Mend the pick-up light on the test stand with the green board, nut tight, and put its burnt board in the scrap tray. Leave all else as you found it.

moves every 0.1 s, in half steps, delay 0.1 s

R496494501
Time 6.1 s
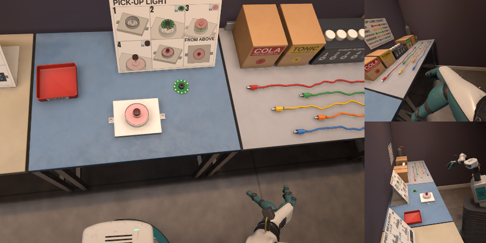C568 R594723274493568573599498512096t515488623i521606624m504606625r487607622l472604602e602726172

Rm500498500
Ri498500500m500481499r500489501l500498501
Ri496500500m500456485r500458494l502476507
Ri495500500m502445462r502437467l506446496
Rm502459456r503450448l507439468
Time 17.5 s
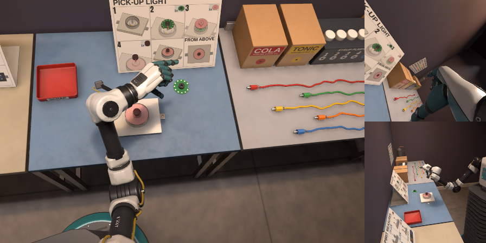C568 R511708357564573524544440567072t515488623i515606624m506544575r490541566l479539559e483741272

R453596502491512561500
R452584496491512553500
R453572492490514547500
R455562489489514541500
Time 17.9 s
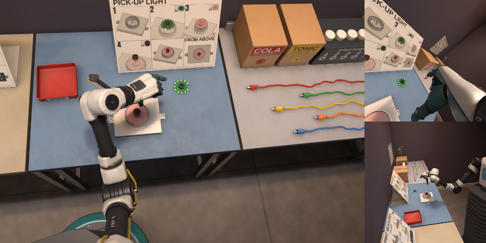C568 R501727356534593515567465565072t515488623i515606624m506544575r490541566l479539559e479741272

R458552487490512537500
R462544486490512530500
R468534487489512524500
R472526488490508518500
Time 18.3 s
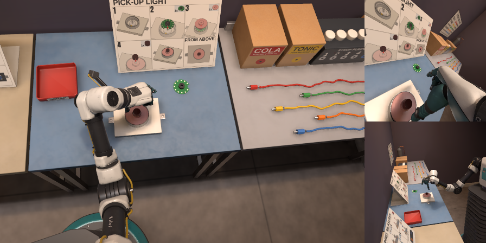C568 R491739354510599505580489560072t515488623i515606624m506544575r490541566l479539559e476741272

R478520489493506515500
R484512490496506509500
R491504494497504505500
hold
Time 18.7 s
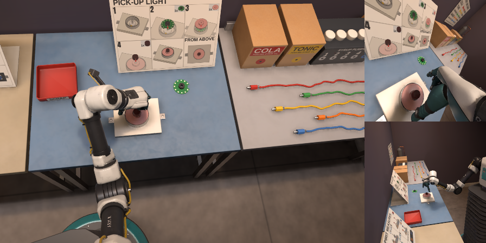C568 R487744352501600500583499556072t515488623i515606624m506544575r490541566l479539559e474741272

R498496498
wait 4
R497494495
R497492495
hold
hold
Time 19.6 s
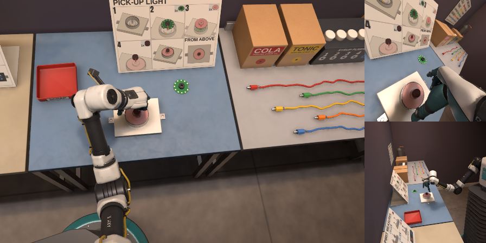C568 R487744352500600500583500556072t515488623i515606624m506544575r490541566l479539559e474740272

R498498498t500501500i500499500
R501510496500504500500t500512501i500489501
R503522495500508500500t500512501i500488501
R503528495502512500500t500515501i500485501
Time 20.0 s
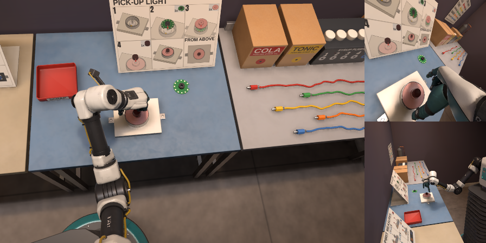C568 R487745351500600500584500554061t515495624i515598625m506544575r490541566l479539559e474741272

R503530495502514500500t500513500i500486500
R503532495500514500500t500513500i500487500
R501530494500512500500t500513500i500488500
R499524496500510500500t500504500i500496500
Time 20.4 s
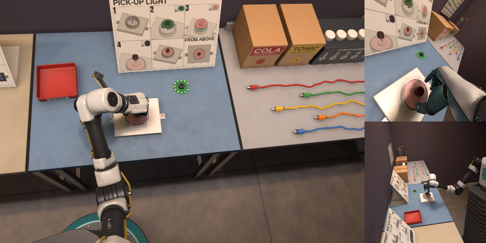C568 R488753351500600500589500545036t515511624i515581625m506544575r490541566l479539559e475743270

R498518498500508500500t501519497i501481497m500500497r500500498l500500498
R498510498t500502500i500497500m500500499r500500499l501500500
R498504498500502500500t500502500l500500501
Ri499505501m500500502r500500501
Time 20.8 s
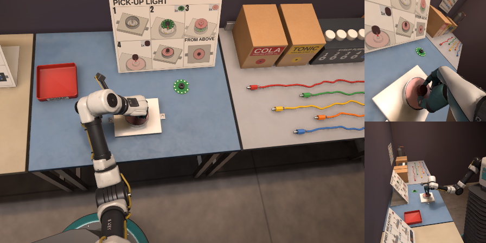C568 R488757351500600500591500541022t515521624i516572625m506544573r490541565l479539559e474743269

Rm500500501
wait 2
R500496498t500505500i500495500
R500498500
Ri500495500
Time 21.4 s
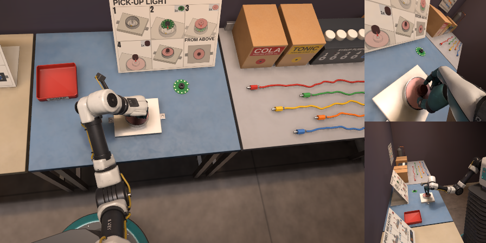C568 R488757351500600500591500541019t515524624i515571625m506544574r490541566l478539560e474743269

R498496498500498500500t500503500i500495500
R498496498500484498500t500503500i500495500
R498496498502466498500t500503500i500498500
R498496498502436500500t500503500i500501500
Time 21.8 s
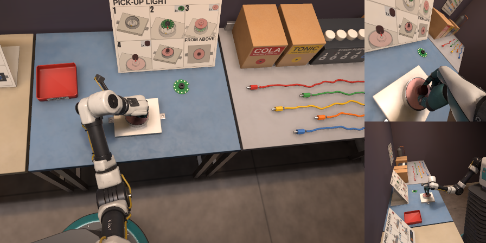C568 R488757351500600500586500552014t516527624i515568626m506544574r490541566l478539560e476745267

R498498498500410502500t500504500
R501496496500398500500
R500496498502394500500t500504500
R500496498502396500500t500508498i501489498m500500499r500500499l501500499
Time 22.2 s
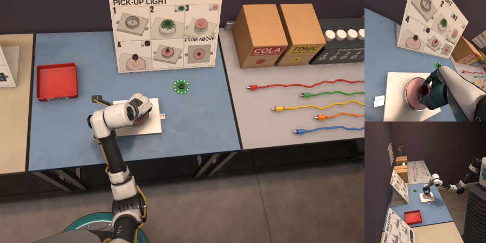C568 R488757351500600500539500592012t516529624i515569626m506544574r490541566l478539560e488749261

R500496498500398500500t501519494i503479494m500500497r500500497l501500497
R500496498500400500500t501527489i504472489
R498496498500400502500m500500497r500500497l501500497
R498496498500400502500t500527489i505473489m500500497r500500497l501500497
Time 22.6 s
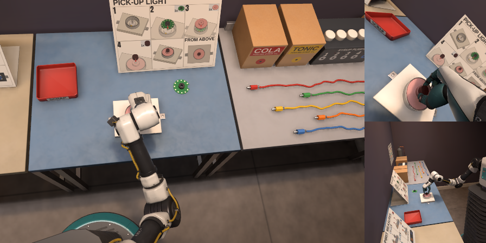C568 R488758351501600500463500593008t518531624i515566625m506544571r490540563l479539557e513744258

R498494500500400502500m500500497
R498494500500400502500m500500497r500500497l500500498
R498496500500402502500m500500497r500500497l500500498
R498496500500398502500
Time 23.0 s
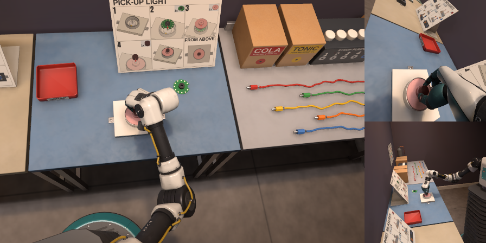C568 R488757351501600500410501543009t517531624i515565625m506544568r491540560l479539554e523733266

R496496499500396502500i505474490m500500497r499501497l500501498
R494494499500422502500
R495494497498464500500
Rt503529489m500501498r500501499l500501499
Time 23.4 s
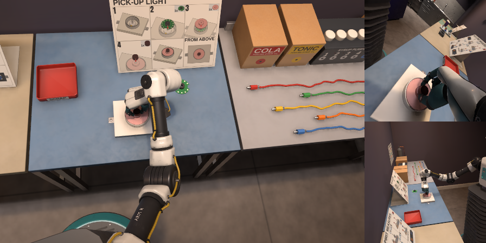C568 R488757351499600500402499482008t515530624i524562625m506544564r490541557l479540552e511726281

hold
R494496499500500500500t507528489
R494494499500502500500t504514496i496488496
R496494499500506500500t501500500i500501500m500499501r500499500l500499501
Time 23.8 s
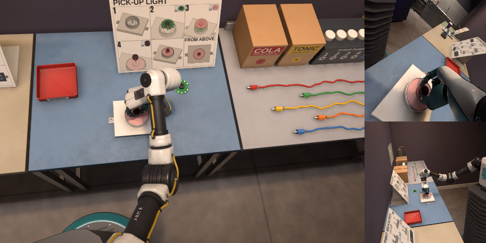C568 R489757351500600500402500480008t514530624i525561625m506545563r490542556l478541551e510726282

R498496500500520500500t500498500i501503500
R500496500500540500500t499497500i502504500
R500496498500564498500t500494499i499507500m500500503r500499502l501500502
R501498496500588498500t501494500i496508501m500500506r500501505
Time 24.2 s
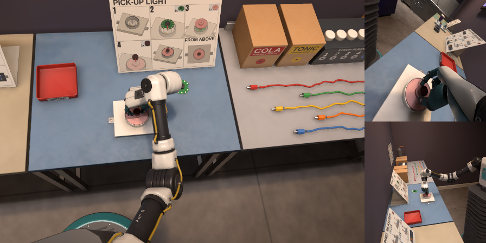C568 R488757351500600500400500509015t514525624i525566625m506544564r490540557l478540552e517729276

R501498496500600500500t501496500i494505501m500499507r500500505l501499505
R499496496500604502500t501499500i494502500m500500506l500499504
R496496497502604500500i496500500m500500504r500500502l500500502
R496498499502602500500i496500499m500500503r500500502l500500502
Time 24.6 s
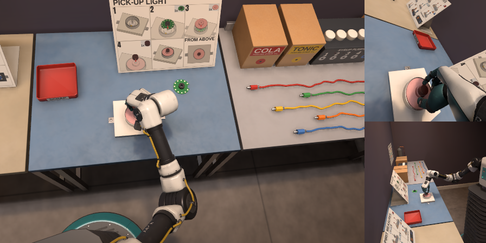C568 R489757351500600499427500569021t515521624i519571626m506543572r490540562l479539557e524733264

R498498500502604500500m500500502r500500502
R498498500500604498500r500500502
R498498500498606498500r500500502l500500502
R498498498498608498500
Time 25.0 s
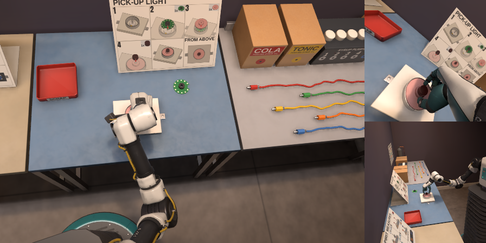C568 R488757351499600500506500600021t515522624i516571625m506543574r490541565l479539559e504747258

R498498498498608498500
R498498498498610498500
R498496498498610498500
R496496497498608498500
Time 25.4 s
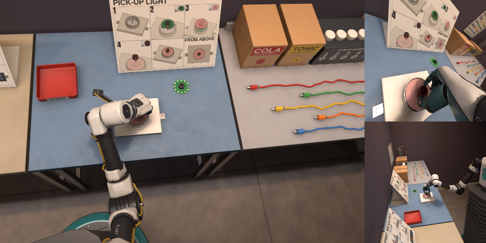C568 R489757351499600501577500564021t515522624i516571625m506543574r490541566l478539560e480747265

R496496497496596497500
R497496495496554497500
R499496496498518498500
R499496496
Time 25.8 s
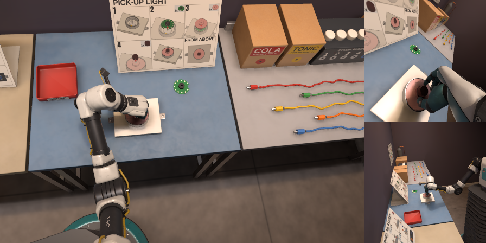C568 R488757351500600500597500525021t515522624i516571625m506543574r490541566l478539560e473741271

hold
hold
Rt500502500i499499500
Rt500505500i499497500
hold
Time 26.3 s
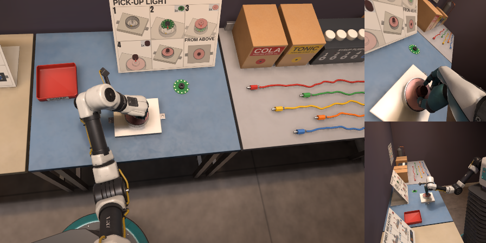C568 R488757351500600500597500524018t515523624i515571625m506543574r490541566l478539560e473741272

Rt500504500i500496500
Rt500503500i500496500
Rt500503500i500496500
Rt500499500i500496500
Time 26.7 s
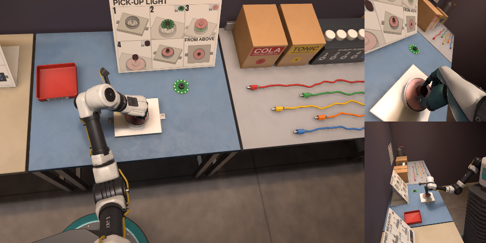C568 R488757351500600500597500524013t515527624i515567625m506543574r490541566l478539560e473741272

Rt500501500i500499500
Rt500507498i501494498m500500499r500500499l501500499
Rt501513497i502489497m500500497r500500497l501500497
Rt501514496i502487496
R498496498500486500500m500500497r500500497l501500497
R498496498500466500500m500500497r500500497l501500497
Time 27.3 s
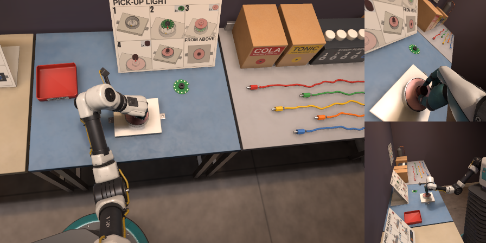C568 R488757351500600500596500528011t515529624i515565625m506544571r490540563l479539557e473741271

R500496498500438502500m500500497
R500496498500410502500t501509498i502490498m500500497r500500497l500500498
R500496498502394500500t500506499i501493499m500500497l500500498
R498496498502390500500t500508498i501492498m500500497r500501497l500500498
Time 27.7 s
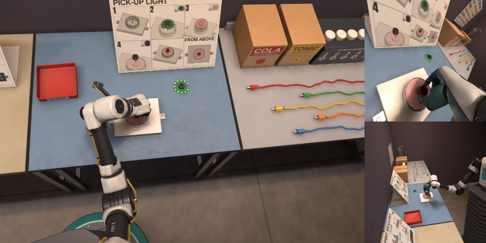C568 R489757351500600499562500578011t516528624i515565625m507544567r491540559l479539554e484748263

R498496498502392500500t499510497i501491497m500500497l500501498
R498496498502396500500t499512497i502489497m500500497
R498496498500398502500t499513497i502487497m500501498r499501499
R498496498500400502500r499501499l500501499
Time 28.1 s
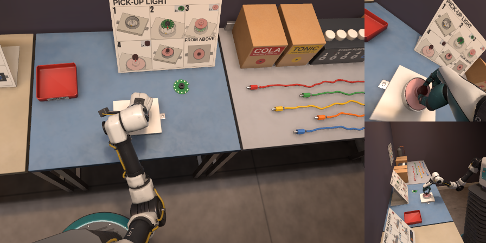C568 R489757351501600500487500599011t516529624i515565625m507544564r490541557l479540552e509745259

R499496496500400502500i502487496m500501499
R499496496500400502500i502486496r500501499l500501499
R498498498500400502500
R498496498500400502500
